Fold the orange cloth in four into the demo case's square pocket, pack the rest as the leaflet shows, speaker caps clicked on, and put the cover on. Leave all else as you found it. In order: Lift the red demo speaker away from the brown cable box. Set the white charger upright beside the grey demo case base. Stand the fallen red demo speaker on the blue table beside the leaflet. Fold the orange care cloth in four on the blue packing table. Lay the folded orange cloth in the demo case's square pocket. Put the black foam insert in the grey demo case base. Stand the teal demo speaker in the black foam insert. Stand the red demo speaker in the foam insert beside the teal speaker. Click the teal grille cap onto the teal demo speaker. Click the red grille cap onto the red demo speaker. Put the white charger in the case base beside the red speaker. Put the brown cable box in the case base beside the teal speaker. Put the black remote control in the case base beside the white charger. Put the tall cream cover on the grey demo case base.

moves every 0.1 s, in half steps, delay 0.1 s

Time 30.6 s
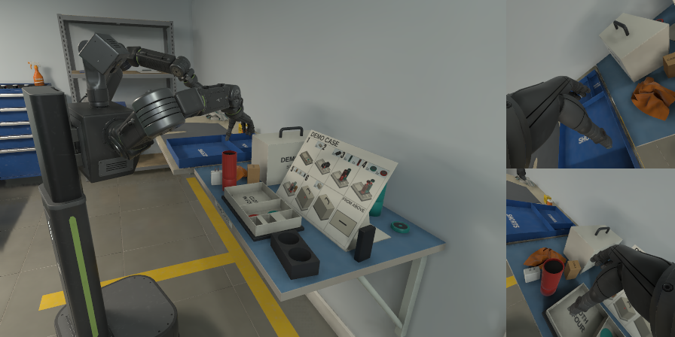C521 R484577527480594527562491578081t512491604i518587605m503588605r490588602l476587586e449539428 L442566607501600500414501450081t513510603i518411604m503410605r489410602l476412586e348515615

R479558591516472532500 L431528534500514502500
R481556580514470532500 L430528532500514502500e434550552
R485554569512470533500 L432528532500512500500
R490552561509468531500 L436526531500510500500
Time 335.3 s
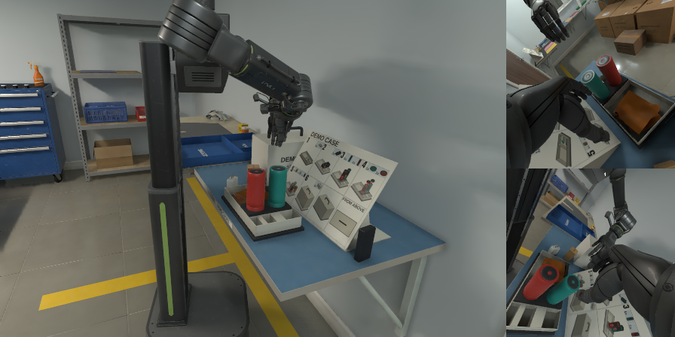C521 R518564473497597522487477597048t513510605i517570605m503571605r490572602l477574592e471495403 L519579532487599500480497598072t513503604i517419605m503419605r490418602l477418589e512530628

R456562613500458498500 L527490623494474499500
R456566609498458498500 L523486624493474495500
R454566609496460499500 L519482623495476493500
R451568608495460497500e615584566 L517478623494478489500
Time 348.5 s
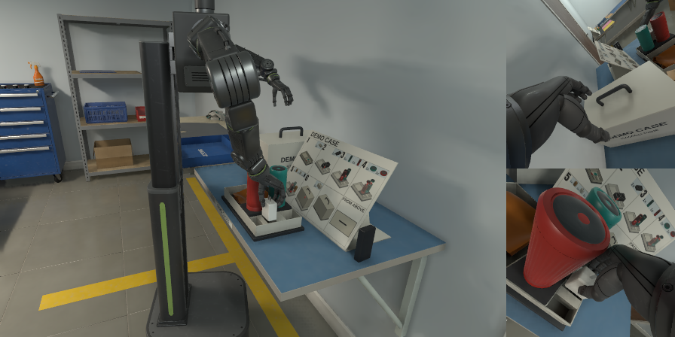C521 R514615470497600499589503545025t513519605i518556605m503556605r490555602l476552592e488516408 L534561620512598484440520578072t513503604i517419605m503419605r490418602l477418589e450494661

R498512500
R498514498
R498514498
R498514500
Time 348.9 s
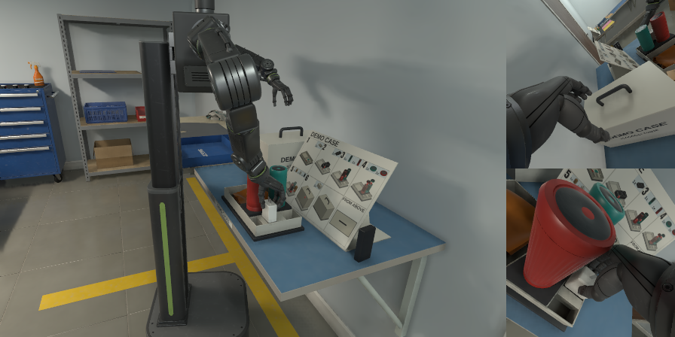C521 R514618470497600499590503544025t513519605i518556605m503556605r490555602l476552592e489518409 L534561620512598484440520578072t513503604i518419605m503419605r490418602l477418589e450494661

R498512500
R500512500
R498512498
R498512500
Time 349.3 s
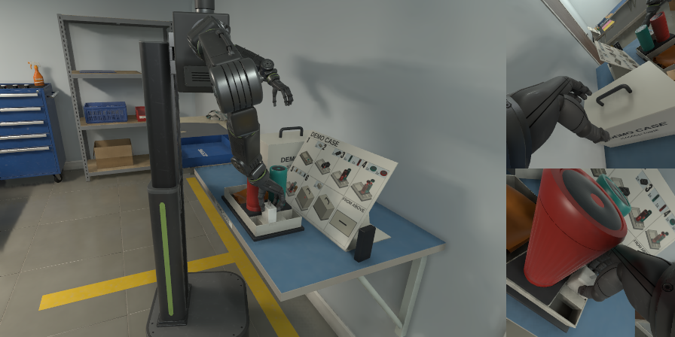C521 R514620470497600499590503544025t513519605i518556605m503556605r490555602l476552592e489519409 L534561620512598484440520578072t513503604i518419605m503419605r490418602l477418589e450494661

R498514498
R498514498
R498512498
R498512500
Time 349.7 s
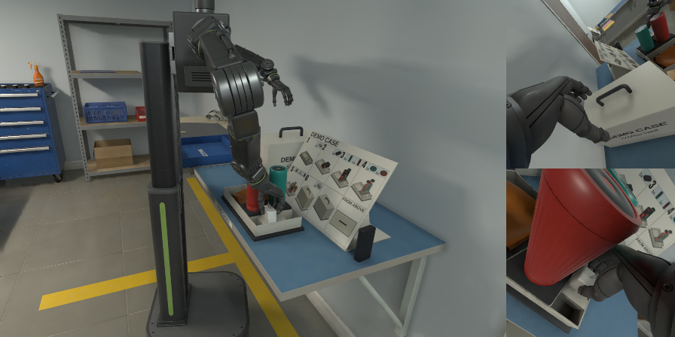C521 R514622470497600499590503544025t513519605i518556605m503556605r490555602l476552592e490521410 L534561620512598484440520578072t513503604i518419605m503419605r490418602l477418589e450494661

R498512500
R498514500
R498512500
R498512498
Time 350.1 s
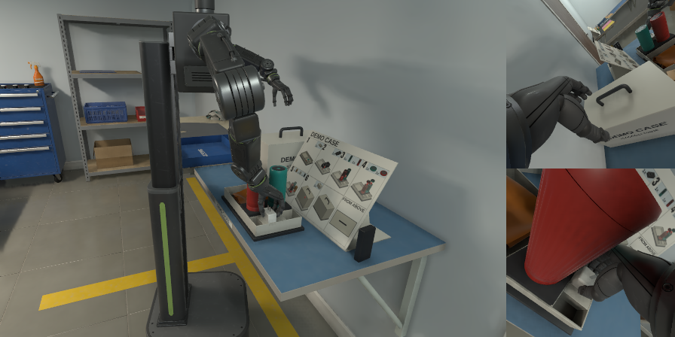C521 R515625470497600499590503544025t513519605i518556605m503556605r490555602l476552592e490523411 L534561620512598484440520578072t513503604i517419605m503419605r490418602l477418589e450494661

hold
R498500498
hold
hold
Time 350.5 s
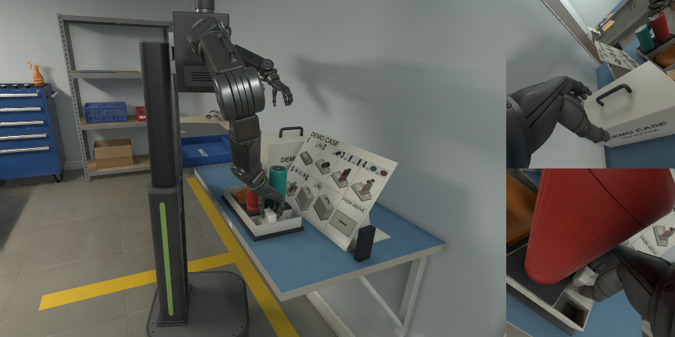C521 R515625470497600499590503544025t513519605i518556605m503556605r490555602l476552592e491523411 L534561620512598484440520578072t513503604i518419605m503419605r490418602l477418589e450494661

hold
hold
hold
Rt502528490i499485495r500496499
Rt500514497i500493498m500496499r500498499
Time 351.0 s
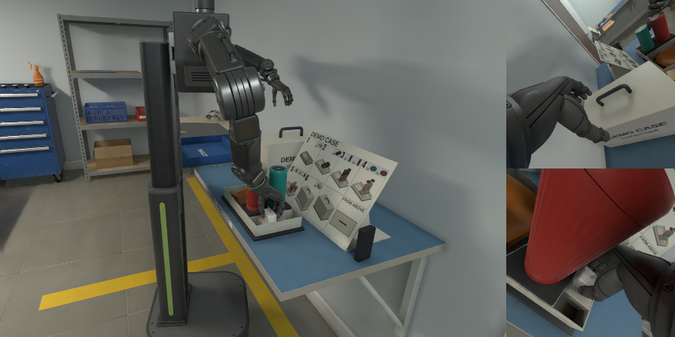C521 R515625470497600499590503544025t513519605i518556605m503556605r490555602l476552592e490523411 L534561620512598484440520578072t513503604i518419605m503419605r490418602l477418589e450494661

Rt500499500i501500500m500500501r501500500
Ri500501500m500501500r500501500l500501500
Rt500499500i500501500m500502500r500502500l500502500
Rt500499500i500502500m500502499r500503500l500503500
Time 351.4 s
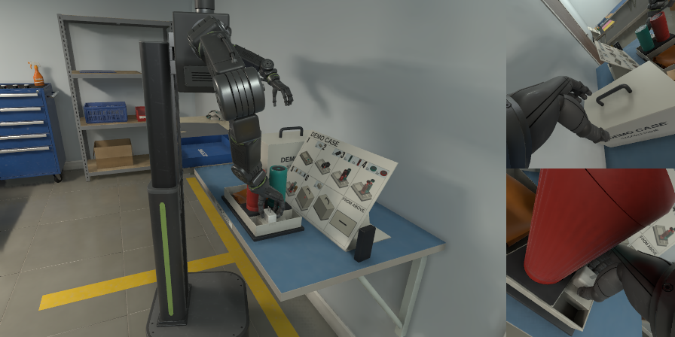C521 R515625470497600499590503544029t513517605i518558605m503558606r490557602l476553592e490523411 L534561620512598484440520578072t513503604i517419605m503419605r490418602l477418589e450494661

Rt500497500i500503500m500503500r500503500l500504500
Rt500493500i500509500m500508500r500508500l499513500
Rt500495500i500507500l500512500
Rt500498500m501507500r499506500l501509500
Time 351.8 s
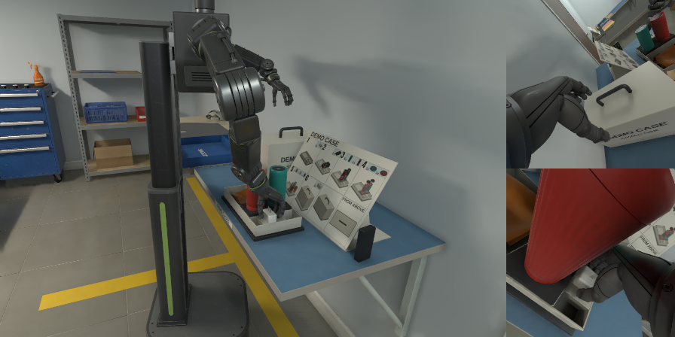C521 R515625470497600499590503544041t513511605i518565605m503564605r490564602l476565592e490523411 L534561620512598484440520578072t513503604i518419605m503419605r490418602l477418589e450494661

hold
Rt500501500m501503500
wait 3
Rm499500500
Rm499499500
R498484500
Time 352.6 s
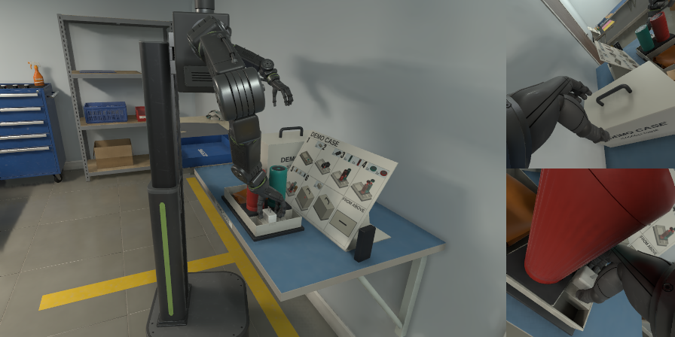C521 R515625470497600499590503544043t513512605i518566605m504568605r489567602l477568592e490523411 L534561620512598484440520578072t513503604i518419605m503419605r490418602l477418589e450494661

R498458500
R498438498m500499500
R496434499
R498448498
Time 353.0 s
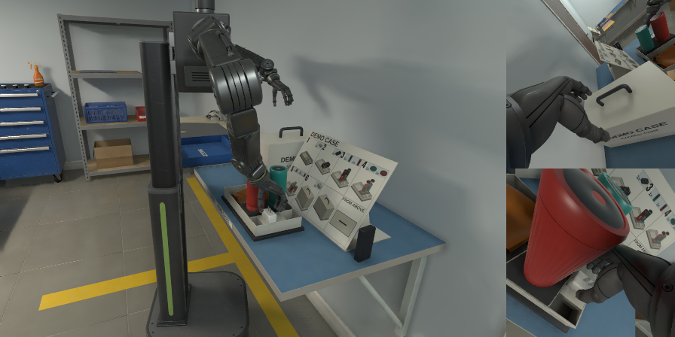C521 R515617470497600499590503544042t513512605i518566605m503567605r489567602l477568592e488518408 L534561620512598484440520578072t513503604i517419605m503419605r490418602l477418589e450494661

hold
hold
R498498500
hold
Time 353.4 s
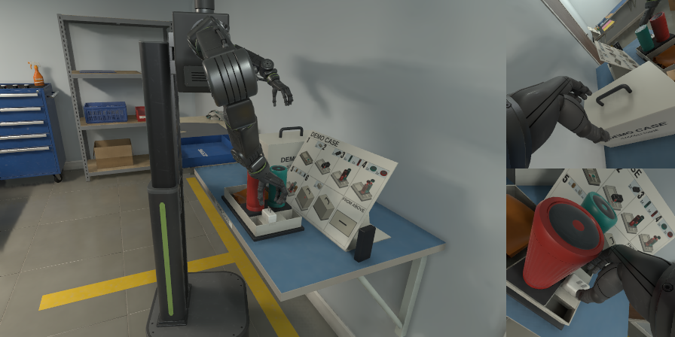C521 R515613470497600499590503544042t513512605i518566605m503566605r489567602l477568592e486515407 L534561620512598484440520578072t513503604i518419605m503419605r490418602l477418589e450494661

Ri500501500l500501500
R494478503500494500500t500494500i500506500m500506500r500506500l500507500
R487444508500488498500t500489500i500512500m500512500r500512500l500511498
R474410502499480496500t500485500i500515500m500515500r500515500l500512496
R456392489501474492500
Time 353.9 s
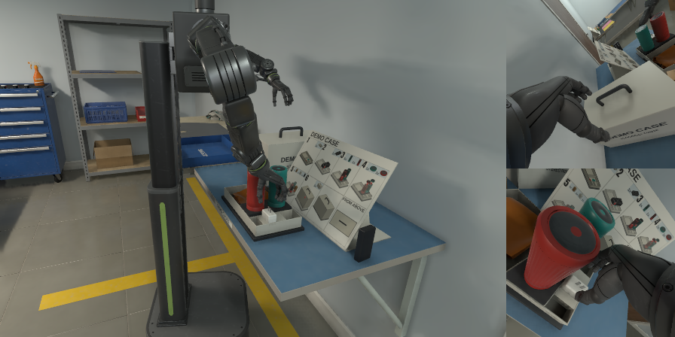C521 R514610470497600499588503547053t513507605i518572606m503572605r489573602l477576592e485513407 L534561620512598484440520578072t513503604i518419605m503419605r490418602l477418589e450494661

R440386470504468489500
R429390451508464485500e359362495
R423398438509462484500e319370522
R417408429511460484500e259406563
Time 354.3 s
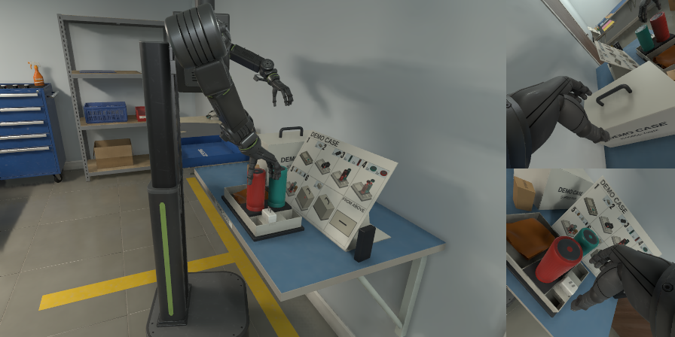C521 R506591466504600500579497561074t513496605i518583605m503582605r489583602l477580590e468494403 L534561620512598484440520578072t513503604i517419605m503419605r490418602l477418589e450494661

R415420427514460485500e233460602
R411432430516460485500e268498618
R414440437520460486500e348504599
R425446442522460486500e425488561
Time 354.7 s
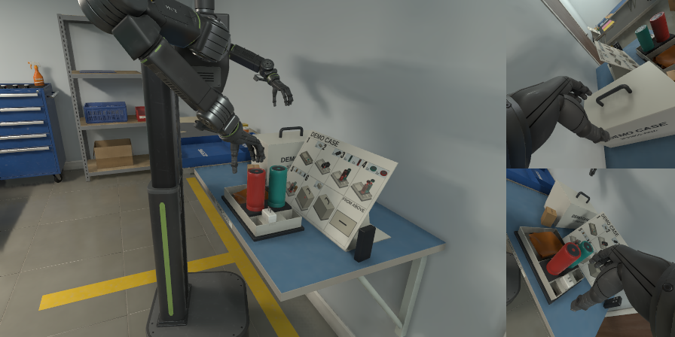C521 R493576454512599509562486577075t513496605i518583605m503583605r489583602l477580590e427482416 L534561620512598484440520578072t513503604i518419605m503419605r490418602l477418589e450494661

R438452444522460486500e478474526
R447458448522460486500e510468500
R450464456522458488500e532466482
R453470463523458490500e550468469
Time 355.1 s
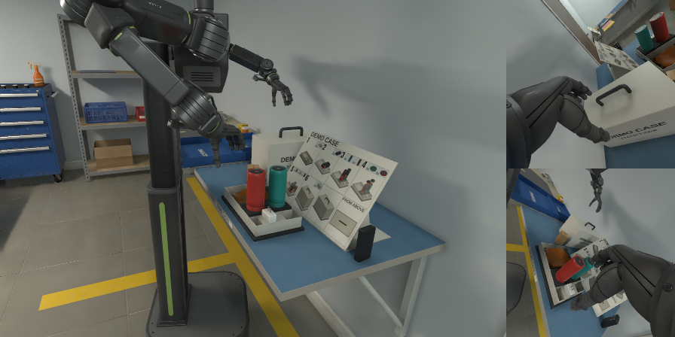C521 R480566444517595527537469587075t513496605i518583605m503583605r489583602l477580590e419478423 L534561620512598484440520578072t513503604i517419605m503419605r490418602l477418589e450494661

R459476472521456492500e562470461
R466480481519456493500e574472457
R472486493517456495500e578474458
R480490501515456495500e582482460
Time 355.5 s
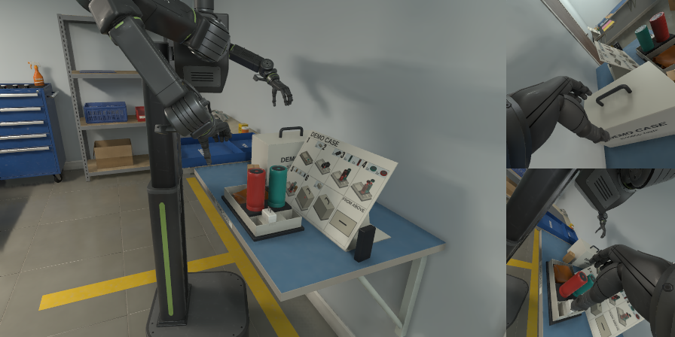C521 R473562440514590540515458589075t513496605i518583605m503583605r489583602l477580590e427474418 L533561620512598484440520578072t513503604i517419605m503419605r490418602l477418589e450494661

R486494513515454495500e583484464
R491498520513454496500e583490466
R495502531511454496500e576498471
R501506540509454494500e575504473
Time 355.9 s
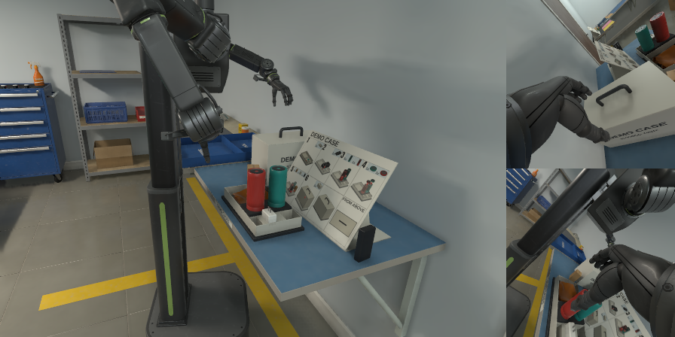C521 R470561442504586551490450586075t513496605i518583605m503583605r489583602l477580590e441471412 L534561620512598484440520578072t513503604i517419605m503419605r490418602l477418589e450494661

R507512552507454495500e569512476
R510514561505454493500e559524478
R516518570503454491500e551536479
R519520578500454490500e547544478
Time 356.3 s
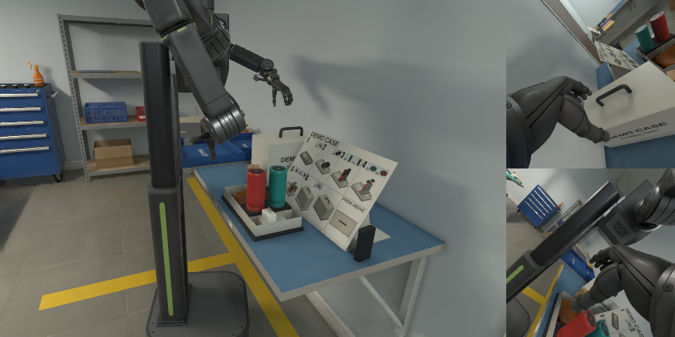C521 R471562450492583555465446577075t513496605i518583605m503583605r489583602l477580590e453473408 L534561620512598484440520578072t513503604i518419605m503419605r490418602l477418589e450495661

R525526587498454488500e555560477
R528528595498456486500
R533532600497456484500
R536534605497458482500
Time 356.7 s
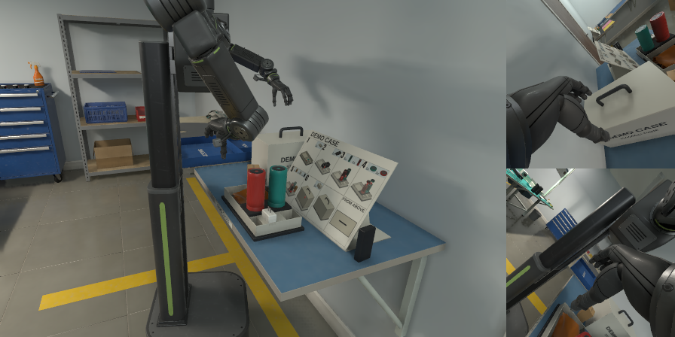C521 R475567467481585550439450562075t513496605i518583605m503583605r489583602l477580590e466486403 L534561620512598484440520578072t513503604i518419605m503419605r490418602l477418589e450494661

R537538611496460478500
R540540617496460476500
R541544621497462472500
R541544625499464472500
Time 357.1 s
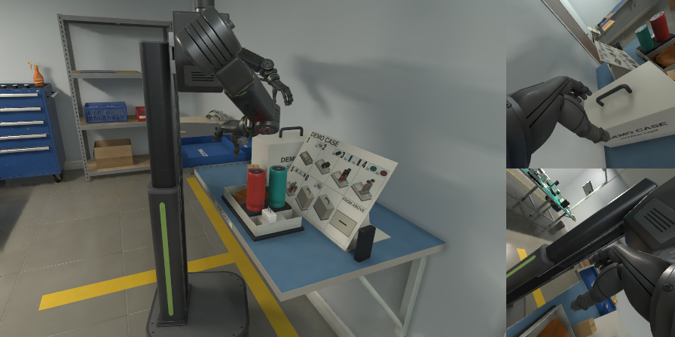C521 R480574484479588544422458547075t513496605i518583605m503583605r489583602l477580590e479502404 L534561620512598484440520578072t513503604i517419605m503419605r490418602l477418589e450494661

R539546625499466472500
R539548623501468469500e615614592
R539550621501470469500e609598605
R537552622503472469500e598584613
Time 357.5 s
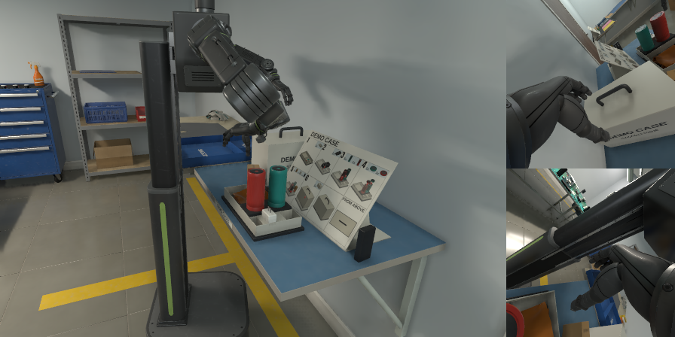C521 R488583508487591539407475526075t513496605i518583605m503583605r489583602l477580590e504530421 L534561620512598484440520578072t513503604i518419605m503419605r490418602l477418589e450494661

R536552620505474469500e583572620
R536556618507476468500e569562620
R536558616509476468500
R533562614509478470500
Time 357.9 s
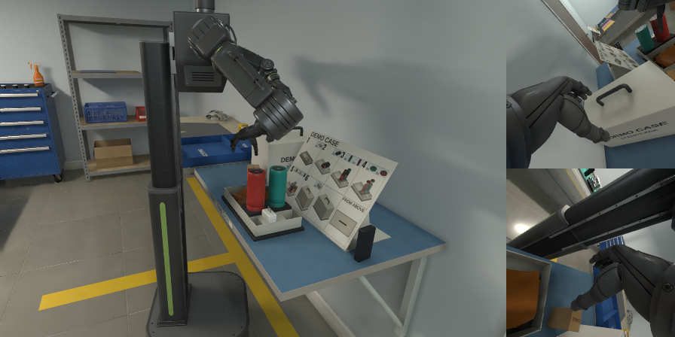C521 R494591527495591540401490512075t513496605i518583605m503583605r489583602l477580590e515539437 L534561620512598484440520578072t513503604i518419605m503419605r490418602l477418589e450494661

R532564614509484470500
R529568611509492472500
R523568598508500474500
R515564577507504481500
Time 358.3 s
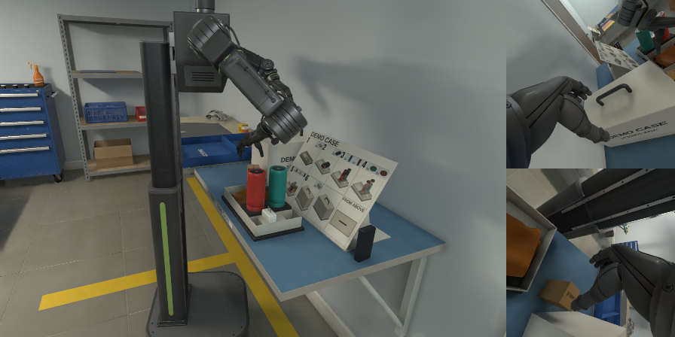C521 R501604551508588546400508502075t513496605i518583605m503583605r489583602l477580590e520549462 L534561620512598484440520578072t513503604i517419605m503419605r490418602l477418589e450494661

R508548545504504485500
R503528518
hold
hold
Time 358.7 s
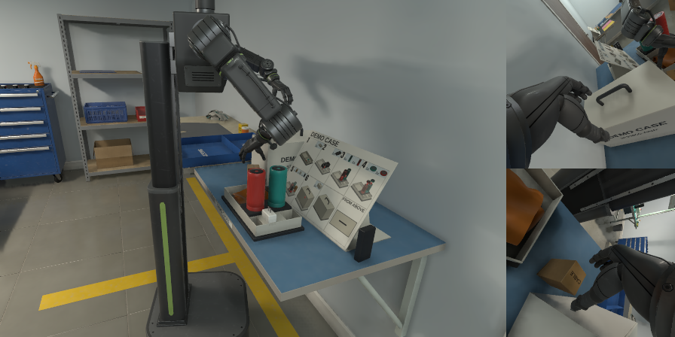C521 R503611559515587548401516504075t513496605i518583605m503583605r489583602l477580590e519552468 L534561621512598484440520578072t513503604i518419605m503419605r490418602l477418589e450494661

hold
hold
R498500498
R498504498
R498518498
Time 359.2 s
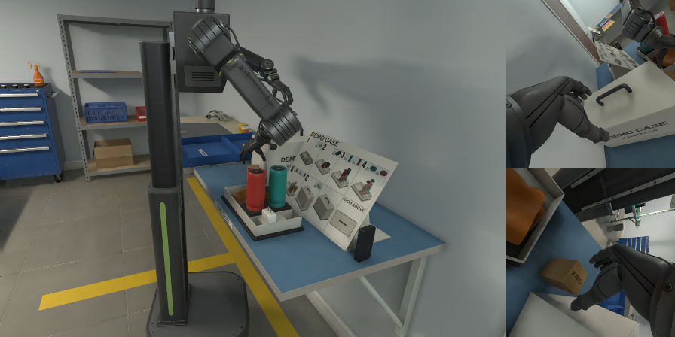C521 R503611559516586548401516504075t513496605i518583605m503583605r489583602l477580590e519552468 L534561620512598484440520578072t513503604i517419605m503419605r490418602l477418589e450494661

R500534498502500500500
R500546498
R499550496
R497546496
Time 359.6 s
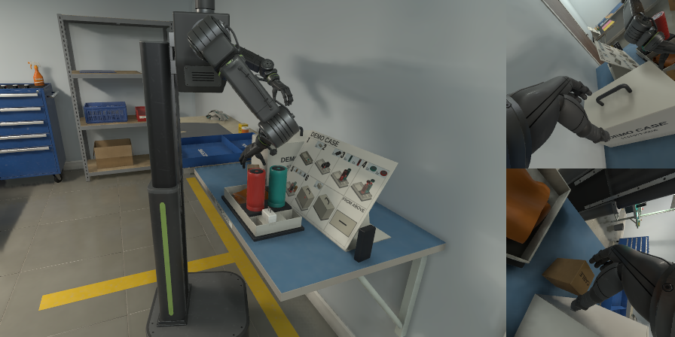C521 R503618559516586548401516504075t513496605i518583605m503583605r489583602l477580590e517554469 L534561620512598484440520578072t513503604i518419605m503419605r490418602l477418589e450494661

R498540498
R496526499
R498512498
R499502496500500500500
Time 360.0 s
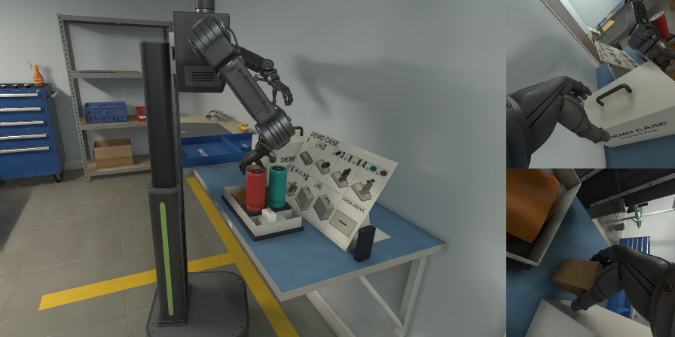C521 R503624559516586548401516504075t513496605i518583605m503583605r489583602l477580590e515556471 L534561620512598484440520578072t513503604i518419605m503419605r490418602l477418589e450494661

hold
hold
Rt500502500i500497500m500497500r500497500l500496502
Rt500504500i500495500m500495500r500495500l500495502
Rl500495502
